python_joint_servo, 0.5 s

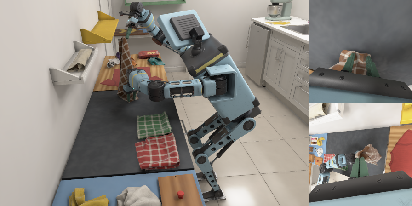R joints 145 37 -56 74 99 -105 32, 574 -222 1218, 37 43 -82, 33 -89 -32, 2. L joints 119 2 -87 71 -97 77 9, 576 -87 816, 12 -21 -97, 87 49 0, 33. Torso joints 304. Base. Camera 481 1492 1600, -4 -88 -46, -100 6 -4
right.servo_j([2.522, 0.647, -0.969, 1.289, 1.734, -1.824, 0.552])
right.gripper.move(0.002)
left.servo_j([2.082, 0.034, -1.519, 1.243, -1.697, 1.347, 0.151])
left.gripper.move(0.033)
torso.move(0.304)
base.move(0.000, 0.000, 0.000)

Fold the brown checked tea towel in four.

right.servo_j([2.523, 0.646, -0.970, 1.286, 1.733, -1.824, 0.550])
right.gripper.move(0.004)
left.servo_j([2.077, 0.029, -1.527, 1.237, -1.703, 1.344, 0.151])
left.gripper.move(0.028)
